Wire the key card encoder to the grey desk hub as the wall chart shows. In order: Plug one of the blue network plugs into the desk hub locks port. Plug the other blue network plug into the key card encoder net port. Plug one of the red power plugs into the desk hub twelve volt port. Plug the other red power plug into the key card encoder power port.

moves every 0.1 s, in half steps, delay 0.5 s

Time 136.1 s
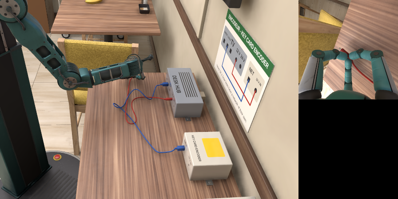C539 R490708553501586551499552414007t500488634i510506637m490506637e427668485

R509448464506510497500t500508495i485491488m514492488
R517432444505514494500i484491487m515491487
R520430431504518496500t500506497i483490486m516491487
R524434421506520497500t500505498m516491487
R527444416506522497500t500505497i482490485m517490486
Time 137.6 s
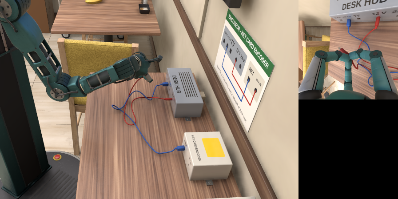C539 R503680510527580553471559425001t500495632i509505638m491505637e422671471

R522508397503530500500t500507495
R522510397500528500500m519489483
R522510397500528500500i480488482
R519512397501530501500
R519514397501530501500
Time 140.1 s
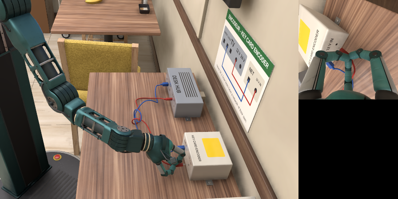C539 R533705410559581506420559491001t500495633i509505638m491505638e432661443

R509500503496502504500
R511500502495502506500
R511500502495504506500
R509498503496504504500
R507500501497502503500
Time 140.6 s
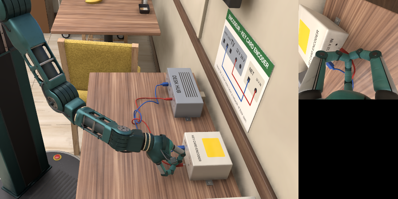C539 R533705410558581505419558492001t500495633i509505638m491505638e432661444

R507500501
R506500503
R504500501
R507500501
R507500501
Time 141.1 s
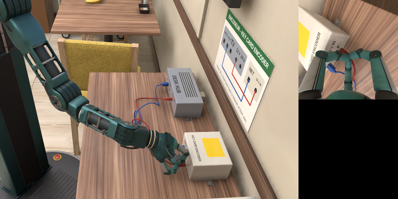C539 R536705411555584500417555492001t500495633i509505638m491505638e434660445

hold
R506498500
hold
hold
R507498501500500492500
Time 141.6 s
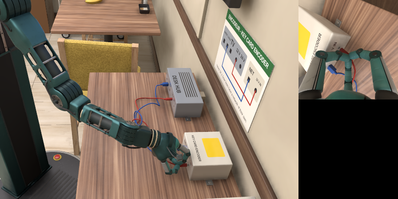C539 R537705411554584500416554492001t500495633i509505638m491505638e435659444

R510498501501500484500
R510496501502500480500
R513494501501500479500
R514494502502500477500
R517494502504500479500
R517494502502500480500
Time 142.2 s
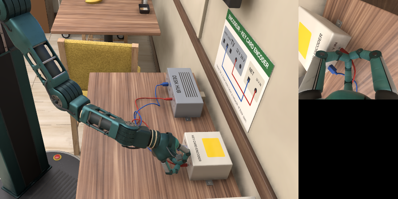C539 R537705411557582500418557492001t500495633i509505638m491505638e435659445

R520494502501500482500
R520496502
R518494501t500507495
R520492502
hold
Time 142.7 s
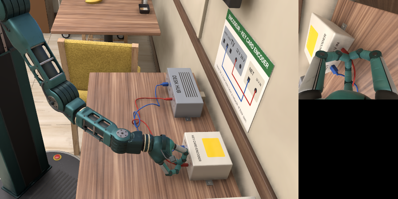C539 R538704411570571502429570493001t500495633i509505638m491505638e432661445

hold
hold
R510496501
R501498501
R499500499500500497500t500502497i486492487m514492488
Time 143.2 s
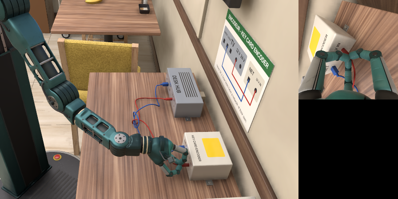C539 R539705411574567502433574494001t500495633i509505638m490506638e433661444

R497500500t500492501i498499494m502499495
R494498500t500486504i507504498m493504498
R492498500t500487504i508505499m492505499
R487490499t500492502i508505500m491505500
R487478499i504502500m493504500
R486468500m496502500
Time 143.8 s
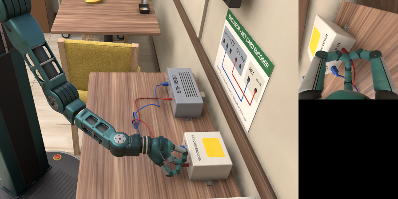C539 R539705411575566502434575493001t500495633i509505638m491505638e431662445

R484464502t500498500i501501500
R477458501t500492500i506504500m495503500
R467454500t500497500i502501500m499500500
R452448496t500493500i506503500m496503500
R439446495t500491503i509505504m492505504
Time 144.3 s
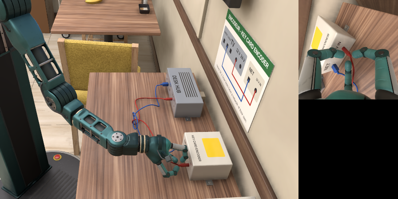C539 R537703411575566502434575493023t500481637i517510636m483510636e429663446

R432452494t500488508i513508511m487507511
R435460494t500484515i515509515m485509515
R450472495t500487512
R467482497m495503506
R484490499t500498502
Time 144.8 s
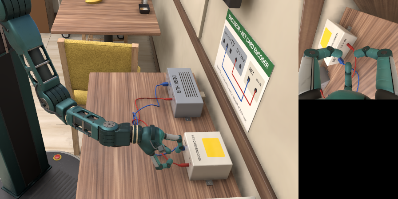C539 R529691411575566502434575493034t500475636i522512636m478513636e422668449

R493496499
Rt500499500
hold
hold
R506496525490492499500t500506494i495497495m505497494
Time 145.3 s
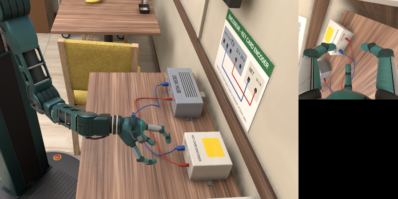C539 R514681410575566502434575493075t500455652i540523652m460523652e413671452

R512492549482486499500t500510489i491495488m510494487
R514490570474482498500t500512486i489493485m511494485
R517490579469480498500t500512490i490494490m510494490
R515490583467478497500t500509494i490494495m509495495
R515488583467478497500t500505498i491495499m509495499
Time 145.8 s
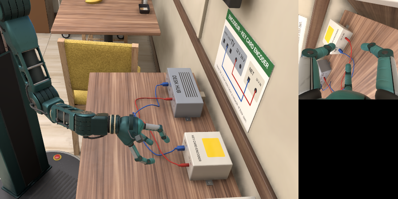C539 R513681410575566502434575493075t500454653i540523652m460523653e412671452

R514490584469478495500t500503499i495497499m505497499
R514490582469478495500t500504500i495497500m505497500
R511490582469478495500t500505500
R513488583469476495500t500501500i499500500m501500500
R511490582469476495500t500504498i496498497m504498497
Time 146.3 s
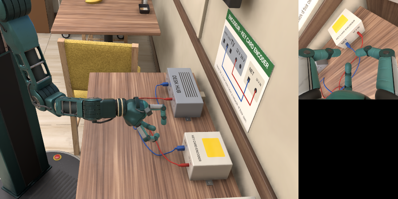C539 R517678429576565498440570462038t500472637i523513637m477514637e411673458

R511492582469478495500t500502500i499500500m501500500
R508492582470478494500t500502499i497498499m503498499
R508492582470476494500t500506497i492495495m508495495
R507492580470476494500t500501500i499500500m501499500
R507492580470478494500t500500502i504502502m497502502
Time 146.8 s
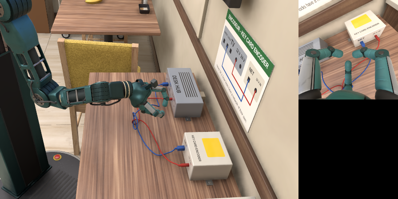C539 R521675451580560495453556432026t500476636i517510636m482510636e410674464

R507494580470478494500
R507496580469476493500
R506498582469476493500
R504500581471478492500
R503502579471478492500
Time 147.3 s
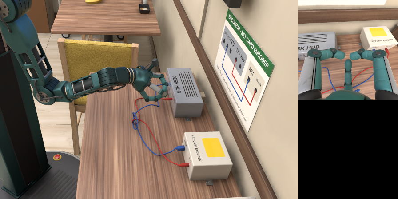C539 R523673473584554495472535411015t500481635i512507634m488507634e410674469

R503506579469476493500
R503510579469476493500
R501516578470478494500
R500524576470478494500
R500534576470478494500
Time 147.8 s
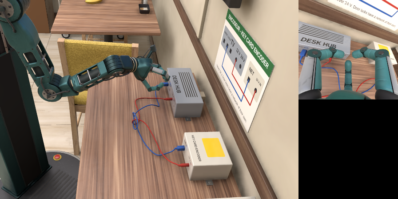C539 R525672494588548498492510401022t500480637i517510636m483510636e413674473

R500548574469478495500
R498560567469478495500
R496568557473480497500
R494566544477484498500
R495552528484490499500
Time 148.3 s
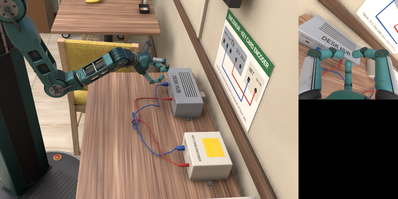C539 R526676515591542503513481403023t500480637i517510636m483510636e416673479

R496534516492494500500
R499518507496496502500
R499508504
hold
hold
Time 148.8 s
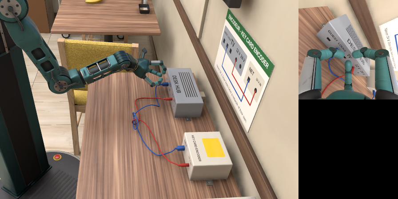C539 R525693530591540508527457414023t500480637i517510636m483510636e417672483

hold
R503510500
R506518500
R507526501
R509528503
R506524503
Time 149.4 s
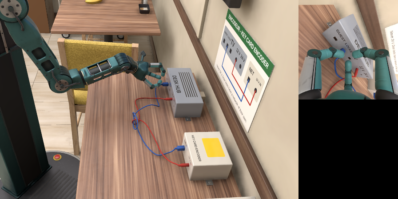C539 R524696532591541509529454416023t500480637i517510636m483510636e418671484

R504518501
R501514501
R503512500
R500508500
hold
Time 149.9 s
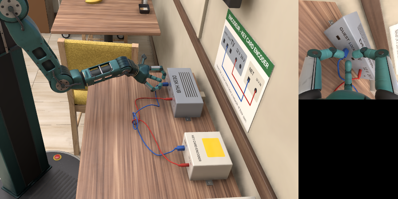C539 R526701532591541509529454416023t500480637i517510636m483510636e419671485

hold
Rt500504500i498499500m502499500
R500500500t500506500i496498500m504498500
hold
Rt500505500i496498500m504498500
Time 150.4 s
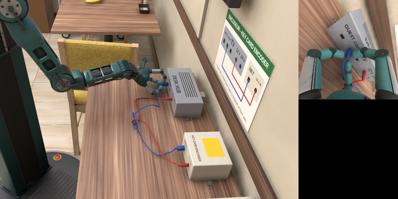C539 R527705533591541509529454416023t500480637i517510636m483510636e419671485

Rt500499500i496498500m504498500
Rt500502498i497498498m503498498
Rt500504497i496498497m505497497
R504500501
R507500501
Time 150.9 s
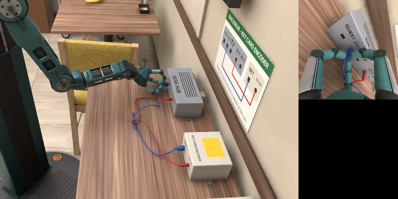C539 R526705533591541509529455416014t500485637i514508636m487508636e419671485

R511500502
R514500502
R517498502
R518500501
hold
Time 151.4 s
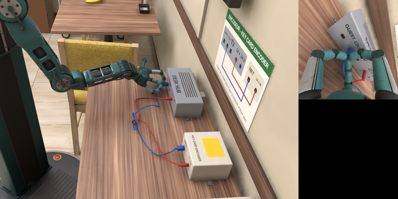C539 R526705533591541509529455416008t500487635i511506635m489506635e419671485

hold
R508500500t500502500
R500500500t500499500i500500501m500500501
R500500500t500495501i504502501m496503501
R497500500t500492502i507504502m492504502
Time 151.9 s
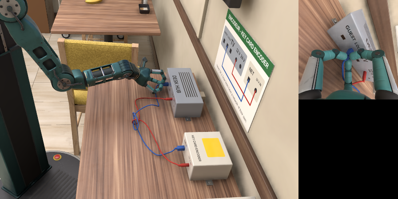C539 R527705533591541509529455416008t500488635i511506634m489506634e420670485

R494500500t500493501i507504501m492505502
R492500500t500496501
R490490499t500498500
R489478498
R489468498
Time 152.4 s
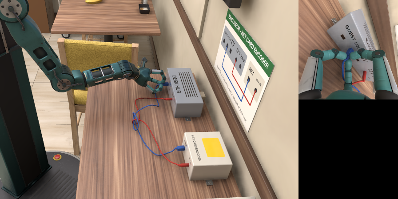C539 R527705533591541509529454416012t500485635i513507635m488507635e420671485

R486464498t500497500i502501500m498501500
R477458498t500492500i507504500m493504500
R467454497t500498500i502501500m498501500
R453450494t500495500i505503500m495503500
R440446493t500492503i508505504m492504504
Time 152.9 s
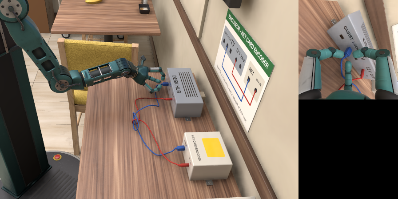C539 R525702533591541509529454416026t500479636i518511636m481511636e418671484

R432452494t500488509i513507512m487507512
R435460494t500486514i513508514m487508514
R450472495t500489512i510506511m490506511
R467480497t500494506
R483490498
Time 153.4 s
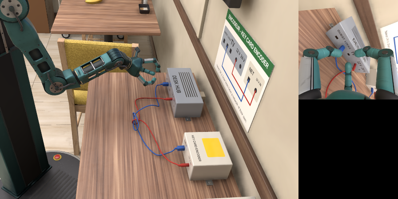C539 R516690532591541509529455416038t500473636i524514636m476514637e412673483

R493496499
Rt500498500
hold
R500500500
hold
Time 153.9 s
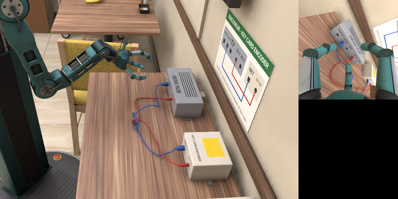C539 R502681531591541509529454416074t500456652i540523652m460523652e403675479

hold
hold
hold
hold
hold
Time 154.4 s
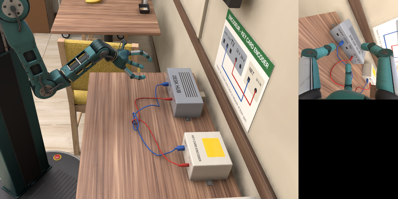C539 R502681530591541509529454416076t500454652i540523652m460523653e403675479

hold
hold
hold
hold
hold
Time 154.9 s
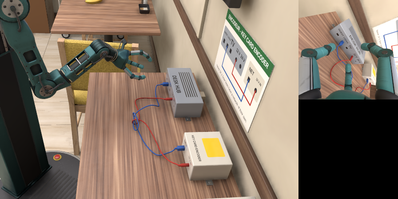C539 R502681530591541509529454416076t500454652i540523652m460523653e403675479

done
